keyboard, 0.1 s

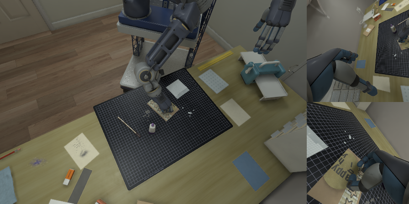R 83 654 331, 9 99 8, 68 0 -73, 15, tips 14 20 91, 14 59 92, 5 37 62, -9 34 55. L 336 311 403, 0 100 0, 26 0 97, 81, tips 13 10 103, 18 -89 104, 3 -89 105, -11 -90 102. Camera 666, 4 88 48, 100 -5 0

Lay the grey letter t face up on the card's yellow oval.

R> r4
